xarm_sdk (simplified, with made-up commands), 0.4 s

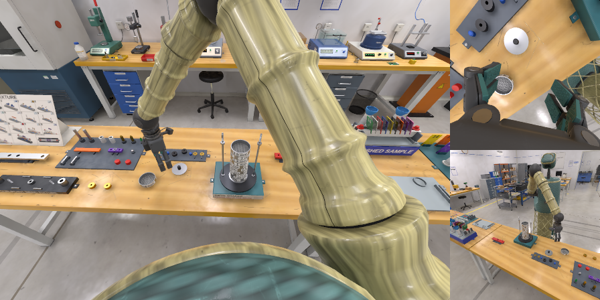R 707 113 171, -1 0 -100, -96 -27 1, 94. Base. Head -15 46. Camera 128 -21 782, 67 -18 -72, -26 -97 0
arm.set_servo_cartesian([707.2, 113.2, 170.7, 179.4, 0.0, -74.2])
arm.set_gripper_position(712)
base.move(0.0, 0.0, 0.0)
head.move(-15.1, 46.2)

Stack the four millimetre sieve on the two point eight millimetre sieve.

arm.set_servo_cartesian([729.7, 195.8, 115.4, 179.8, 0.2, -74.2])
